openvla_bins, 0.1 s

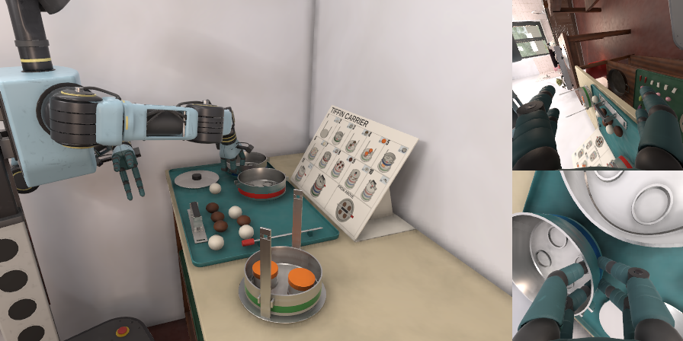R -74 1 1284, 15 77 61, -42 61 -67, 0, tips 18 -6 130, 19 6 130, -19 6 130, -19 -6 131. L -368 30 1034, 39 70 -60, 1 65 76, 112, tips 19 66 131, 19 -66 131, -19 -66 131, -19 66 131. Base. Camera 523, -1 -93 -38

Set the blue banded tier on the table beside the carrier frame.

128 128 128 128 128 128 0 128 128 128 128 128 128 128 128 128 128 128 128 128 128 128 128 128 128 255 128 128 128 128 128 128 128 128 128 128 128 128 128 128 128
